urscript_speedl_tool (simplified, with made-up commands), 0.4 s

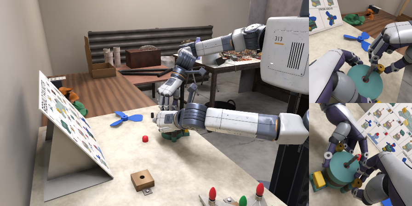R 54 379 830, -4 100 -5, -72 -7 -70, 18, tips 15 29 125, 24 61 126, 6 61 126, -10 40 66, -22 39 59. L 56 399 775, 20 61 76, 97 0 -26, 78, tips 15 3 124, 23 -90 126, 6 -90 125, -10 -43 56, -22 -42 50. Base. Camera 462, -1 38 92, 100 2 0

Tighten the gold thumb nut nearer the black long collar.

right: speedl(in_tool([0.000, 0.000, 0.000, 0.00, 0.00, 0.00]), a=5)
right: rq_move(255)
right: set_thumb([0.007, 0.067, -0.027])
right: set_index([-0.004, -0.031, -0.012])
right: set_middle([-0.002, -0.031, -0.017])
right: set_ring([0.000, 0.001, -0.010])
right: set_little([0.002, 0.003, -0.009])
left: speedl(in_tool([0.000, 0.000, 0.000, 0.00, 0.00, 0.00]), a=5)
left: rq_move(88)
left: set_thumb([0.000, 0.000, 0.000])
left: set_index([0.000, 0.000, 0.000])
left: set_middle([0.000, 0.000, 0.000])
left: set_ring([0.000, 0.000, 0.000])
left: set_little([0.000, 0.000, 0.000])
set_base([0.000, 0.000, 0.000])
